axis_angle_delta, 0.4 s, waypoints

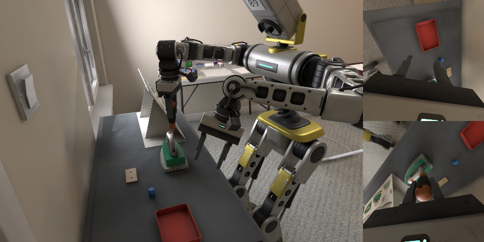R 514 3 245, 0 0 -100, 65 76 0, 33. L 507 240 191, 41 2 -91, 74 -59 32, 54. Base. Camera 783 717 574, -35 -83 -43, -91 41 -4

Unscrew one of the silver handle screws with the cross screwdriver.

right position: 0.2 -0.1 0.1; rotation: 0.00 0.00 1.00 51.0; gripper: 0.0
left position: 0.0 0.0 0.0
base: 0.0 0.0 0.0
